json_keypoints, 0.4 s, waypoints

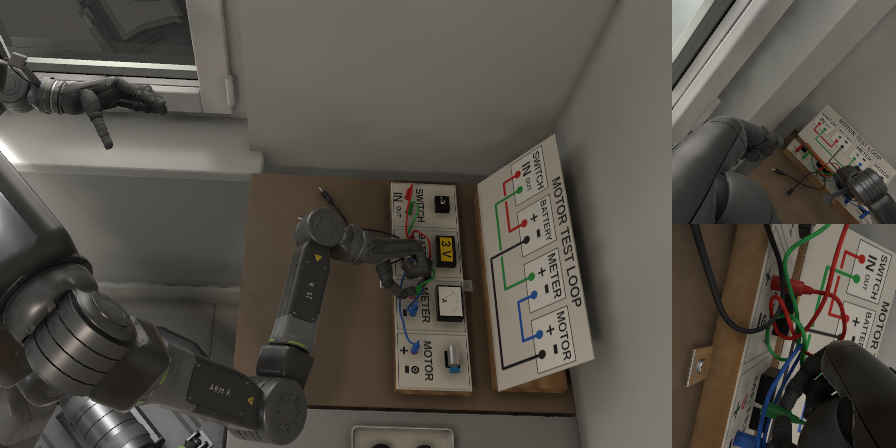R 516 -368 60, -3 -87 -50, 100 -6 4, 0, tips 17 35 107, 18 55 109, 7 45 63, -10 43 55, -22 42 50. L 310 165 190, 7 -99 -15, -100 -7 -6, 96, tips 15 12 123, 21 -106 124, 4 -106 125, -13 -107 122, -28 -104 102. Base. Camera -4 -612 1202, 38 34 -86, 73 -68 6
{"right": {"points": [520.4, -264.0, 119.4, 506.3, -367.3, 59.1, 526.4, -368.6, 60.0], "thumb": [17.2, 34.9, 106.6], "index": [18.5, 55.4, 109.0], "middle": [6.6, 44.8, 62.6], "ring": [-10.0, 43.4, 55.4], "little": [-22.2, 41.9, 50.3]}, "left": {"points": [300.6, 283.8, 208.0, 251.8, 161.6, 186.7, 367.3, 169.3, 193.7], "thumb": [15.0, 12.0, 123.1], "index": [21.1, -105.7, 124.2], "middle": [4.0, -106.2, 125.3], "ring": [-12.5, -106.9, 121.5], "little": [-28.1, -104.4, 102.2]}, "base": [0.0, 0.0, 0.000]}

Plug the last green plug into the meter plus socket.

{"right": {"points": [520.2, -263.0, 115.7, 506.1, -366.4, 55.6, 526.1, -367.6, 56.5], "thumb": [18.2, 42.9, 102.5], "index": [20.4, 47.4, 104.0], "middle": [6.6, 44.9, 63.0], "ring": [-10.2, 43.6, 55.2], "little": [-21.9, 41.8, 50.3]}, "left": {"points": [300.5, 283.8, 208.0, 251.7, 161.6, 186.7, 367.2, 169.3, 193.7]}}
